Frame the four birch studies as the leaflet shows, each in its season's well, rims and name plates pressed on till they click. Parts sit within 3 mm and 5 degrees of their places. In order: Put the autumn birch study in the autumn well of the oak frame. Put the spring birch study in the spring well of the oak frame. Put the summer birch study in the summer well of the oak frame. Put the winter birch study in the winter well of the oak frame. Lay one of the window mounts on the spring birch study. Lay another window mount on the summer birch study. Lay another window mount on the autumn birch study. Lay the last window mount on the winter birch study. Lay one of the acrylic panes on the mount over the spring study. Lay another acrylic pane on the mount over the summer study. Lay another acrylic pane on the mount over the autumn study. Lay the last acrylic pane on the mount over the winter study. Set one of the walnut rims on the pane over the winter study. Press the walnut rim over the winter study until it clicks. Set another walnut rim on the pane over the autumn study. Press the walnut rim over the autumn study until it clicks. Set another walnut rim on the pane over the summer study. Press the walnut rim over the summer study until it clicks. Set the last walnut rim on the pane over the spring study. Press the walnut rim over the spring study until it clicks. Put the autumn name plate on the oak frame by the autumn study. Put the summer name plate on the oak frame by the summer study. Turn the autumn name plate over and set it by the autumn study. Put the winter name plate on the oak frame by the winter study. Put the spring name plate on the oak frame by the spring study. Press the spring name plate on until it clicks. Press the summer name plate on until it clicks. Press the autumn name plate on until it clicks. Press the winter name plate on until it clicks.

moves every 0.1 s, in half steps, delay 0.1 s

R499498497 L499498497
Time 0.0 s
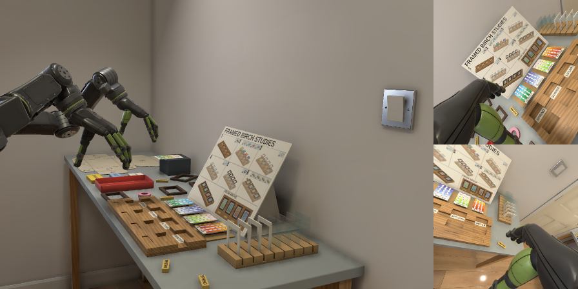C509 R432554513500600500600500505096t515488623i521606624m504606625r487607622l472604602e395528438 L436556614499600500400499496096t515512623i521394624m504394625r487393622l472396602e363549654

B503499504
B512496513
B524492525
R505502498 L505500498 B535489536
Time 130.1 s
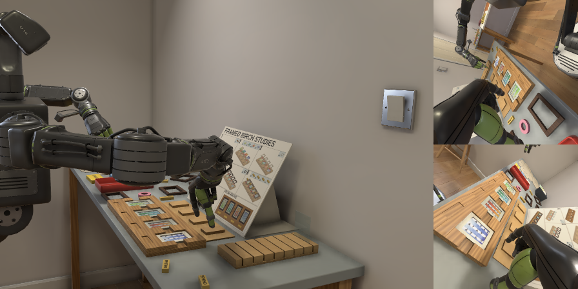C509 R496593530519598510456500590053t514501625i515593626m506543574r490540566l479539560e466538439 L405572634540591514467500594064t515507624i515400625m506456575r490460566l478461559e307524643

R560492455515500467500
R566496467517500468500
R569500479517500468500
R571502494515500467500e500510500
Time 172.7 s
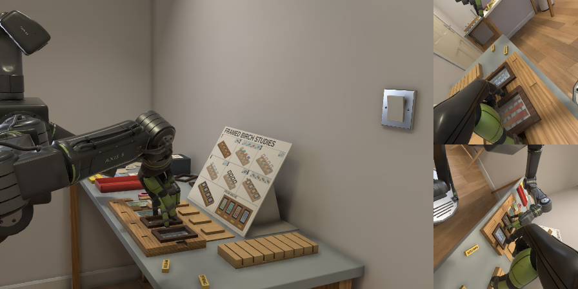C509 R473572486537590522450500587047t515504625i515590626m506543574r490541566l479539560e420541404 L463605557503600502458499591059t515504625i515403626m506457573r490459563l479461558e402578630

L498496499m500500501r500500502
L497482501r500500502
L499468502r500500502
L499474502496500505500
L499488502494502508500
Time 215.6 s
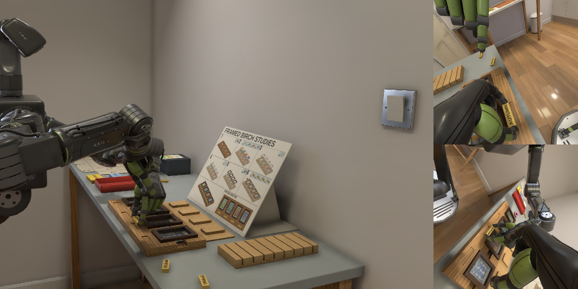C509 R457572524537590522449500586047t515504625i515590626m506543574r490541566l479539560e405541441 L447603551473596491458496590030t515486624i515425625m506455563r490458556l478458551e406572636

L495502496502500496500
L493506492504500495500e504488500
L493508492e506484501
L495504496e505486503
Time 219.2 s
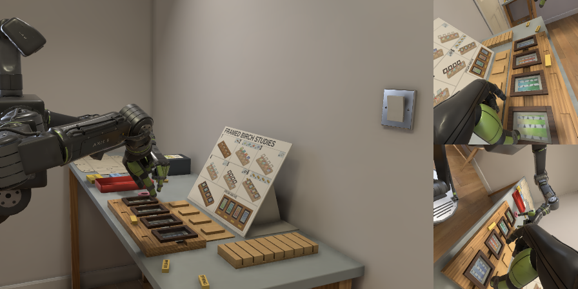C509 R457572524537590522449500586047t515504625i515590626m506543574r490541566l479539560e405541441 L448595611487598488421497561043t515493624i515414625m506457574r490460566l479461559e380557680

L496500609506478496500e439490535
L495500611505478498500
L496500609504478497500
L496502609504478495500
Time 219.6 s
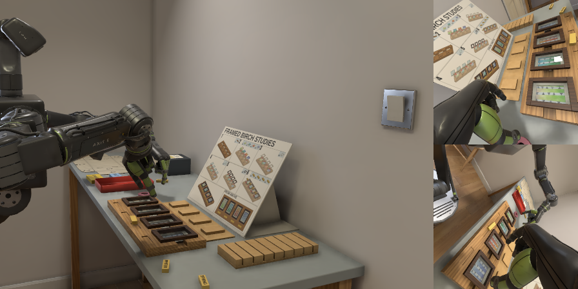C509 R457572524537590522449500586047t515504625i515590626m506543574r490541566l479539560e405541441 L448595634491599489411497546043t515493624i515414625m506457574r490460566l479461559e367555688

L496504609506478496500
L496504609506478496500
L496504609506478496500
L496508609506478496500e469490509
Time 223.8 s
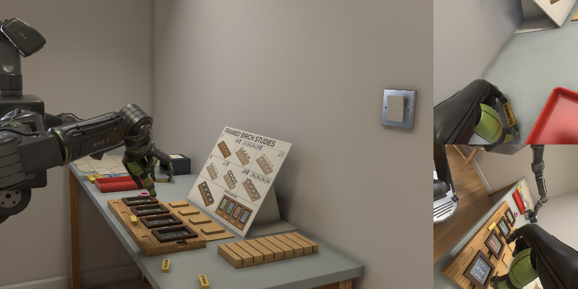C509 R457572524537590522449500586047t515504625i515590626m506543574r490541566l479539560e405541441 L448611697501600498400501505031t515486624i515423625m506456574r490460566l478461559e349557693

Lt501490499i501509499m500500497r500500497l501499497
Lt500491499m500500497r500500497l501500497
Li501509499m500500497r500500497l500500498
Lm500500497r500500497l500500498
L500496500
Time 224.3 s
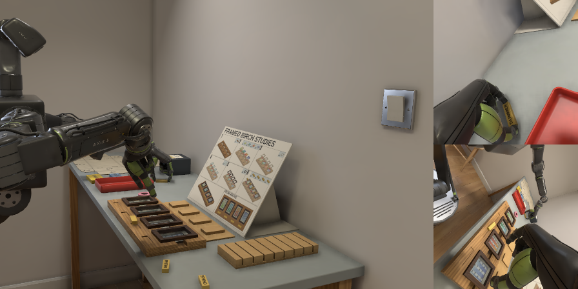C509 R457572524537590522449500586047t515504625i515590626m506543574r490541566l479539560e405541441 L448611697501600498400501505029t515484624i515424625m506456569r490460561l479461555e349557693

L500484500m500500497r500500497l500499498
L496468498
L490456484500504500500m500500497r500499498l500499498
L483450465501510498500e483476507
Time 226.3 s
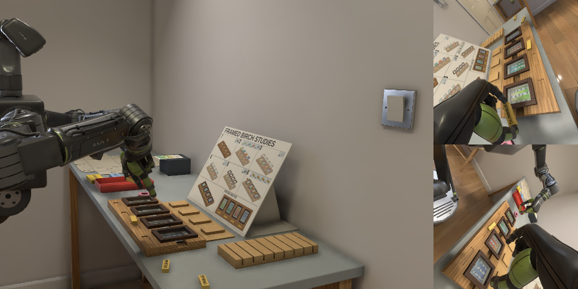C509 R457572524537590522449500586047t515504625i515590626m506543574r490541566l479539560e405541441 L430591618502600505428498569030t515484624i516424625m506455563r490458556l478458551e364554690

L495504395500526500500e582506455
L501510396500526500500
L514518402500526500500
L526526413503524499500
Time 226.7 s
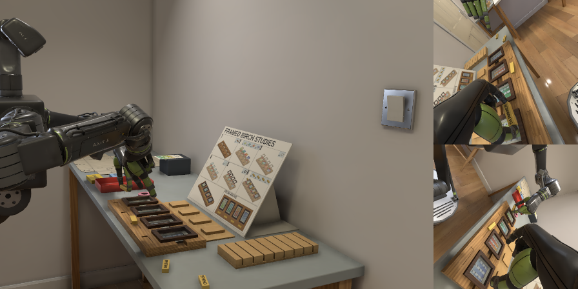C509 R457572524537590522449500586047t515504625i515590626m506543574r490541566l479539560e405541441 L429592594502600506443497582030t515484624i516424625m506455563r490458556l478458551e382556680

L530532428501520498500
L524534445500516500500
L511530463
L499524475
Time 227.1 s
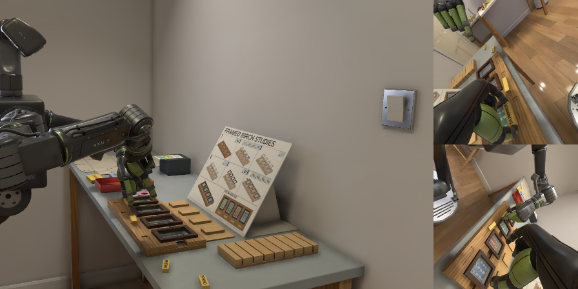C509 R457572524537590522449500586047t515504625i515590626m506543574r490541566l479539560e405541441 L435599578503600507457495590030t515484624i516424625m506455563r490458556l478458551e395560667

L494512488499500497500
hold
hold
hold
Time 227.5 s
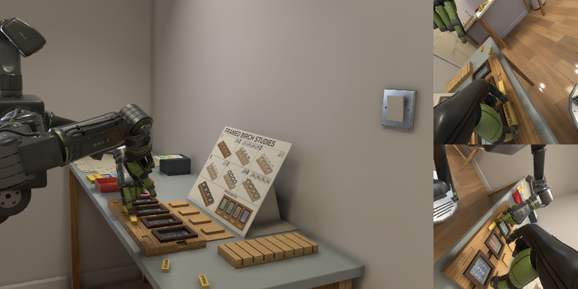C509 R457572524537590522449500586047t515504625i515590626m506543574r490541566l479539560e405541441 L435602574504600507458496591030t515484624i516424625m506455563r490458556l478458551e396562664

hold
hold
hold
L498498504
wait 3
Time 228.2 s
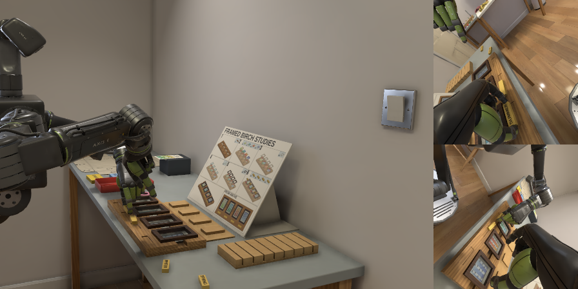C509 R457572524537590522449500586047t515504625i515590626m506543574r490541566l479539560e405541441 L435602575504600506458496591030t515484624i516424625m506455563r490458556l478458551e396562664

L493506501499500502500
L490510502
L491510500
L495506496
L497502496496500500500
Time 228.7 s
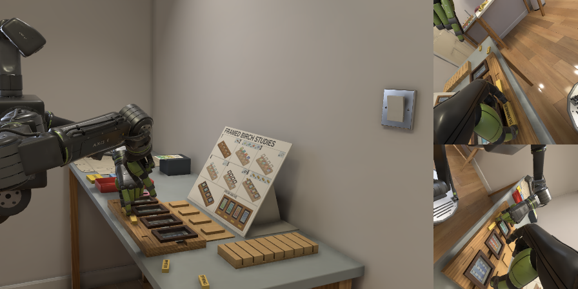C509 R457572524537590522449500586047t515504625i515590626m506543574r490541566l479539560e405541441 L434604575503600506458496591030t515484624i516424625m506455563r490458556l478458551e395563665

L496502498491500500500
hold
Lt501493499i500507499r500499500
Lt500498500i500502500
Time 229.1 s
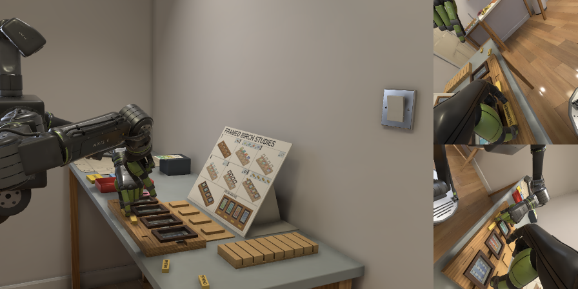C509 R457572524537590522449500586047t515504625i515590626m506543574r490541566l479539560e405541441 L433605574503600502458500591030t515485624i515424625m506455563r490458556l478458551e394565665

Lt500501500i500499500r500501500
Lt500503500i500496500r500501500
Lt501505500i501494500
Li501493500m500501505r500500503l500502504
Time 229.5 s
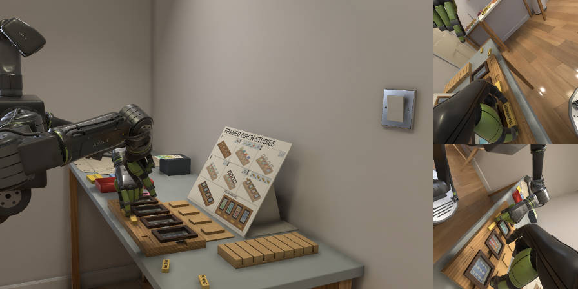C509 R457572524537590522449500586047t515504625i515590626m506543574r490541566l479539560e405541441 L433605574503600502458500591033t515487624i515423625m506455563r490458556l478458551e394565665

Lt500502500i500493500m500501506r500501504l500501503
Lm500499507r500501507l501502506
Lt500499500m500500506l500500503
Lm500500505r500500504l500500503
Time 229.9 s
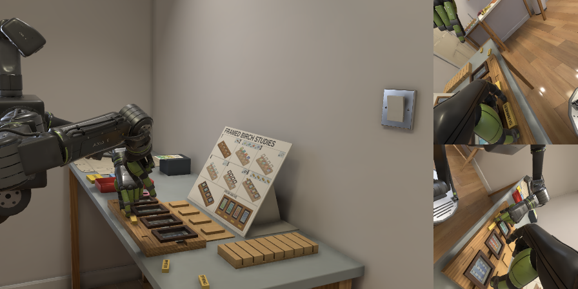C509 R457572524537590522449500586047t515504625i515590626m506543574r490541566l479539560e405541441 L433605574503600502458499591039t515490624i515416625m506456568r490459561l478460555e394565665

Li499499500l500500502
Lm500500502r500500502
Lt500497500i500503500l501501502
Rt500503500i501497500 L499496502t500492500i501508500m500500498r500500499l501500499
R497502507498500504500 L499486502t500491500i501510500m500500497r500500497l501500497
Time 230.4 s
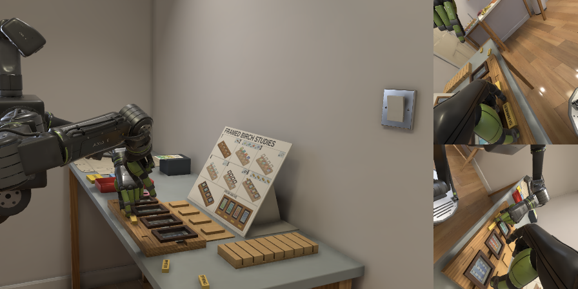C509 R457572524537590522449500586047t515504625i515590626m506543574r490541566l479539560e405541441 L433605574503600502458499591039t515489624i515415625m506456574r490459565l478461559e394565665

R496504513496502509500i500497500 L499470502t500502500i500499500m500500501r500500501l500500501
R494508517493504514500t500503500i500497500 L496452503t500505500l500500502
R494510517493504514500i500497500 L496450505l500500502
R497504512496502509500t500499500i500501500 L497468505l500500501
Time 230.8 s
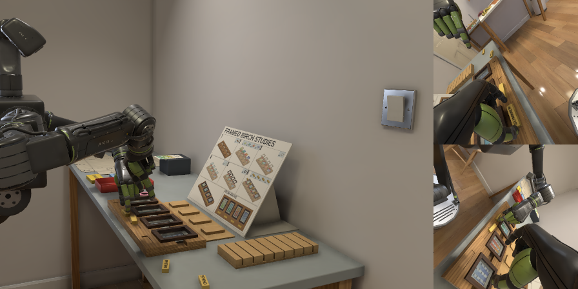C509 R457574526531593519450499587042t515507625i515586626m506543574r490541566l479539560e409540442 L433599574503600502458499591034t515487625i515419625m506456574r490460566l479461559e395562665

Rt500503500i500497500m500500499r500500499l500500499 L498490504
R497498501t500501500i500499500m500501500r500500501l501500500
Rt500502500i500497500r500499500l500500499
R497498501t500498500i500501500m500500501r500500501l500500501 L496496503
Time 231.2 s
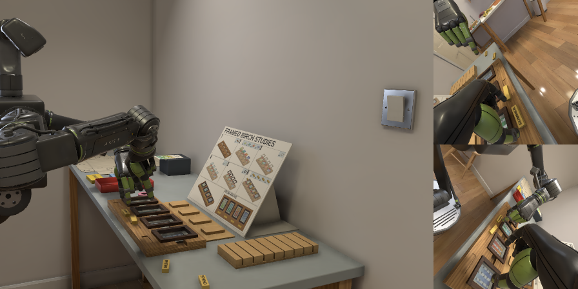C509 R456575527528595517451498587039t515509625i515583626m506543573r490541565l479539559e411540443 L433595575503600502458499591038t515489625i515418625m506456574r490459566l479461560e395560666

R497500507498500504500t500503500i500496500m500500499r500500499l500500499 L493488510
R496504513496502509500t500498500i500500499m500500501r500500501l501500500 L489482519501500498500
R493508519493504514500t500503500i500496500m500500499r500500499l501500499 L481482535503500495500
R493512523491504518500t500500499i500503500m500500501r500500501l500500501 L473484551503502495500
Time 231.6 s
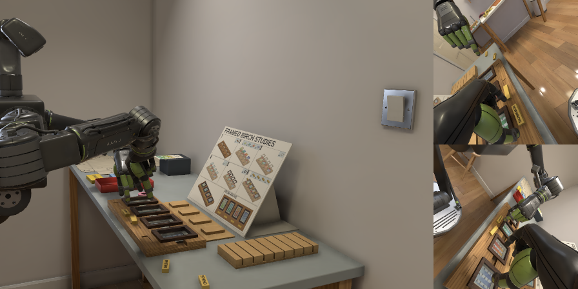C509 R456576528525596516452498588037t515510625i515581626m506544574r490540566l479539559e413539444 L432593576503600502458499591038t515489625i515418625m506456574r490459566l479461560e394559668

R491516529489506523500 L465484568502502492500
R489520532487506527500t500499500 L457482579503502490500
R489522537486506529500i500501500 L453480588504502491500
R489522537488508530500 L452480590504502491500
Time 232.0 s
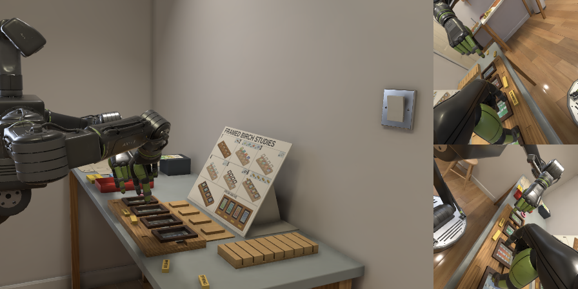C509 R454580534508599507456497590039t515510624i515584626m506544574r490540566l478539560e423538449 L425590591510599504459500591038t515489625i515418625m506456574r490459566l479461560e382557679

R489524537487508531500 L452480590504502491500
R489524537487506531500 L450480589504504491500
R489526537486506529500 L452482590504504491500
R488526539486508529500 L452482590504502491500
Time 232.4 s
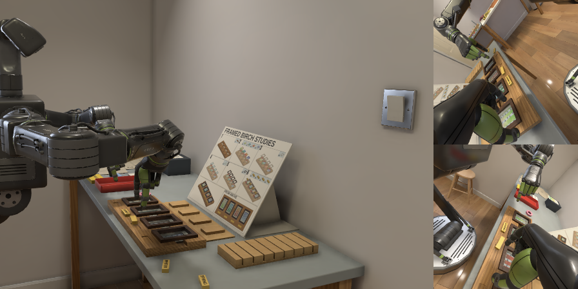C509 R451585541484599498461496592039t515510625i515584626m506544574r490540566l478539560e435539457 L416586611517598507461501592038t515489625i515418625m506456574r490459566l479461560e358553692

R486528542486508529500 L451480592504502491500
R484528543489506528500e542506547 L451480592504502491500
R483528545491506524500 L451480592506502492500
R483526545491504518500 L452480590506502492500
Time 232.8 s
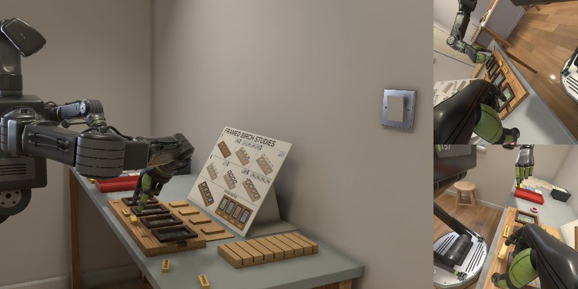C509 R447591550462592489467497594039t515510625i515584626m506544575r490540566l478539560e445541467 L406582631525597509463501593038t515489625i515418625m506456574r490459566l479461560e329546695

R484522537495502511500 L452482590504502491500
R490514526497502505500 L452482590504502491500
R493506514 L453480588506502492500
L456482581506502492500e432474461
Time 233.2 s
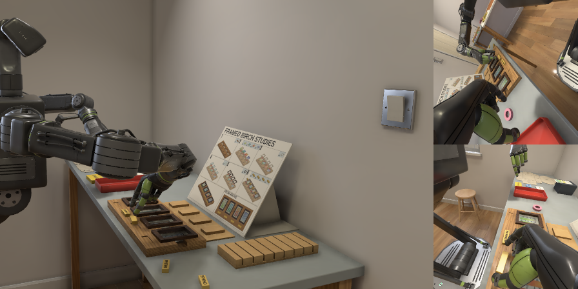C509 R444596558452587486469499595039t515510625i515584626m506544575r490540566l478539560e450543475 L396578651532594511464501593038t515489625i515418625m506456574r490459566l479461560e303537689

L465486568503502493500e449488469
L471488555503502495500
L476490546504502497500
R501500498 L480492537504502497500
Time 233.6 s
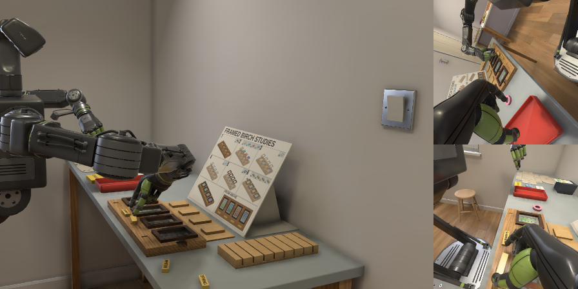C509 R444596559452587486469499595039t515510625i515584626m506544575r490540566l478539560e450544475 L388575666537592512465502594038t515489625i515418625m506456574r490459566l479461560e291532681

L488494521
hold
hold
hold
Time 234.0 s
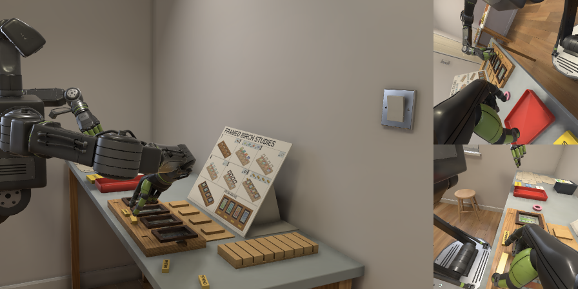C509 R444597559452587486469499595039t515510625i515584626m506544575r490540566l478539560e450544475 L386574672539591513466501594038t515489625i515418625m506456574r490459566l479461560e288532679

hold
hold
L504500497
R499498497
L501498498
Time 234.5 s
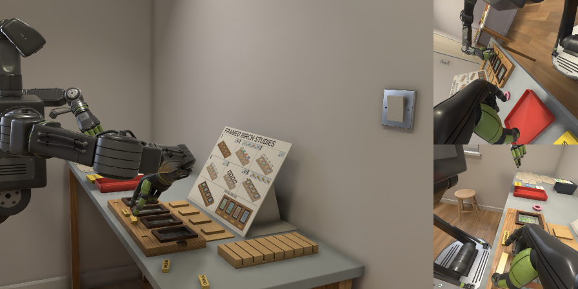C509 R444597559452587486469499595039t515510625i515584626m506544575r490540566l478539560e450544475 L386574671539591513466501594038t515489625i515418625m506456574r490459566l479461560e289532680

hold
hold
R500508500503500499500
R500518500
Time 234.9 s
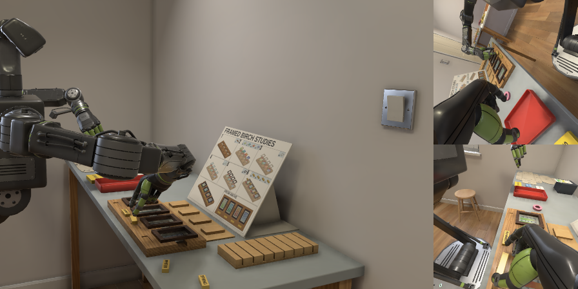C509 R444597559452587486469498595039t515510625i515584626m506544575r490540566l478539560e450544475 L386574671539591513466501594038t515489625i515418625m506456574r490459566l479461560e289532680

R500524500
R500526500
R500524500500502500500
R500518500
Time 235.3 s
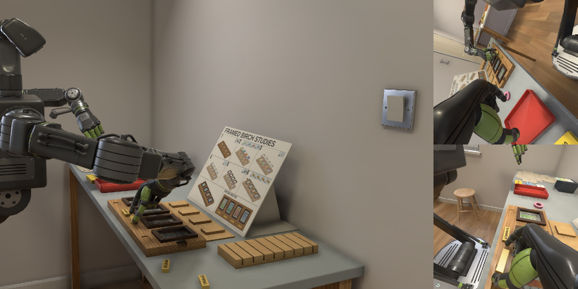C509 R444602559452587487470498595039t515510625i515584626m506544575r490540566l478539560e450546475 L386574671539591513466501594038t515489625i515418625m506456574r490459566l479461560e289532680

R499510497
hold
hold
Rt500504500i500495500
Ri500490500
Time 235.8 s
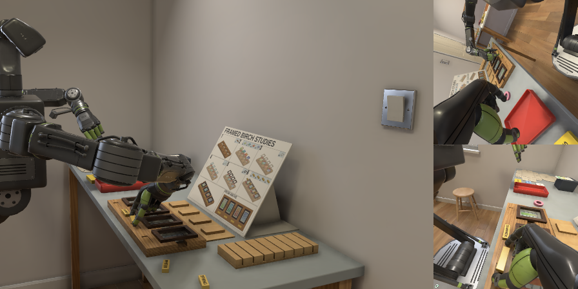C509 R444604559452587488470497595039t515510625i515584626m506544575r490540566l478539560e450547475 L386574671539591513466501594038t515489625i515418625m506456574r490459566l479461560e289532680

Rt500504500i500495500
Rt500503500i500495500
Rt500503500i500497500
Rt500503500
Rt500501500
Rt500505499i500493499m500500498r500500498l500500498
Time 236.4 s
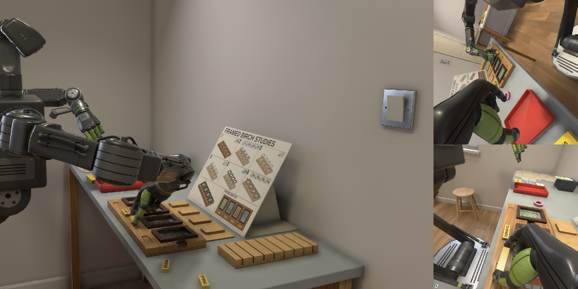C509 R444604559452587488470497595031t515515625i515578626m506544575r490540566l478539560e450547475 L386574671539591513466501594038t515489625i515418625m506456574r490459566l479461560e289532680

Rt500508499i500490499m500500497r500500497l501500497
Rm500500497r500500497
Rt501509499i501490499m500500497r500500497l501501497
Ri501490498m500500497r500500497
Rm500500497r500500497l501500498
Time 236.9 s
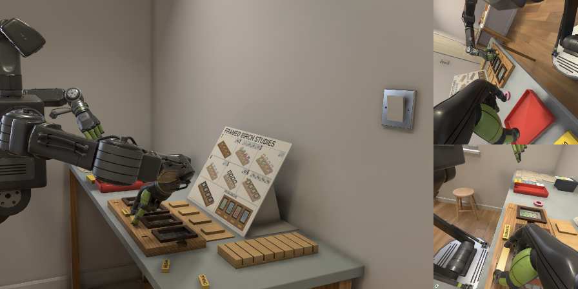C509 R444604559452587488470497595030t515516624i515576626m506544571r490540563l479539557e450547475 L386574671539591513466501594038t515489625i515418625m506456574r490459566l479461560e289532680

R500498500m500500497r500500497l500500498
R500486500
R501470498t500509499m500500497r500501497l500500498e498484495
R503458493502500496500e494480488
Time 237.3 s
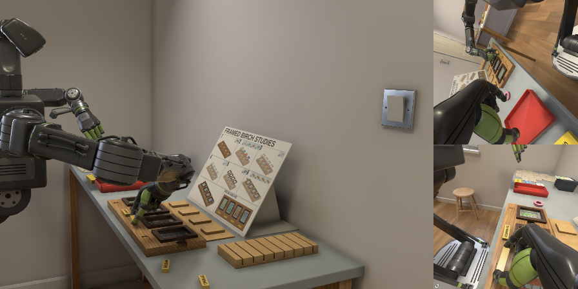C509 R444603559452587487470498595029t515515624i515576625m506544567r490540560l479540554e450547475 L386574671539591513466501594038t515489625i515418625m506456574r490459566l479461560e289532680

R506458487503500493500m500500497r500501498l500501498e492478485
R512472475505500485500
R523486462508500475500m500501498r499501499
R530496452510500469500
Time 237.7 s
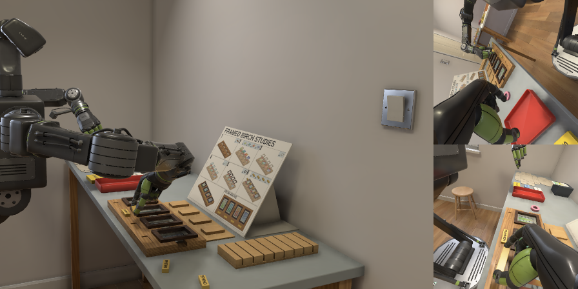C509 R446595556458590489470497595030t515515624i515576625m506544564r490541557l479541552e448542471 L386574671539591513466501594038t515489625i515418625m506456574r490459566l479461560e289532680

R531498449511498468500r499501499l500501499
R532500447510498465500
R532500447510500465500
R532500447510500465500
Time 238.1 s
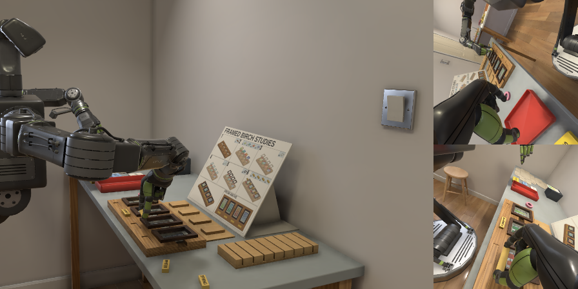C509 R453596546482598497469498595030t515515624i515576625m506545563r490542556l478542551e438541460 L386574671539591513466501594038t515489625i515418625m506456574r490459566l479461560e289532680

R532500447510500465500
R531502449510500465500
R531502449512500466500
R532502447512500466500
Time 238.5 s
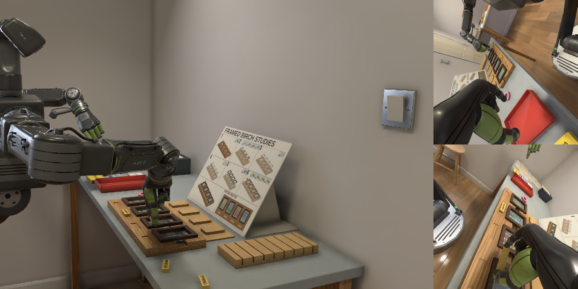C509 R461596535509599505469498595030t515515624i515576625m506545563r490542556l478542551e425540450 L386574671539591513466501594038t515489625i515418625m506456574r490459566l479461560e289532680

R534502448510500465500
R533502449510500465500
R534504448511500463500
R531506449510500465500e444504482 Le502500501
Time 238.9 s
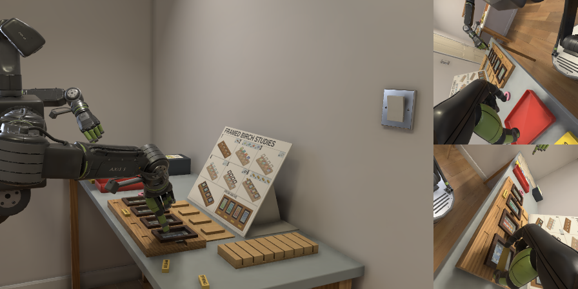C509 R470596523535593513469499595030t515515624i515576625m506545563r490542556l478542551e412539443 L386574671539591513466501594038t515489625i515418625m506456574r490459566l479461560e289532680

R533510449510500465500
R531520455512498466500
R529532458511498468500
R525540467509500471500
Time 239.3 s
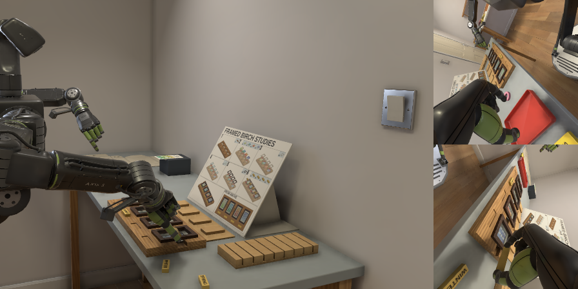C509 R477598513558579521468499595030t515515624i515576625m506545563r490542556l478542551e401540440 L386574671539591513466501594038t515489625i515418625m506456574r490459566l479461560e289532680

R518542476508500475500
R512536484505498480500
R510528489502498486500
R505516494
